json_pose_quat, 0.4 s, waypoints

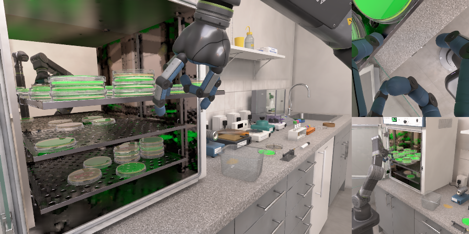R 371 92 329, 41 0 -91, -91 0 -41, 25, tips 0 -61 146, 59 0 147, 0 -21 94, -59 0 147. Camera 86 379 366, 73 -67 -15, -68 -73 -3
{"arm": {"position": [0.371, 0.092, 0.329], "rotation": [0.150, -0.690, 0.692, -0.149], "gripper": 0.025, "thumb": [0.000, -0.061, 0.146], "index": [0.059, 0.000, 0.147], "middle": [0.000, -0.021, 0.094], "ring": [-0.059, 0.000, 0.147]}}

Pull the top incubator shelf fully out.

{"arm": {"position": [0.362, 0.092, 0.329], "rotation": [0.148, -0.691, 0.692, -0.147], "gripper": 0.000, "thumb": [0.000, -0.037, 0.143]}}
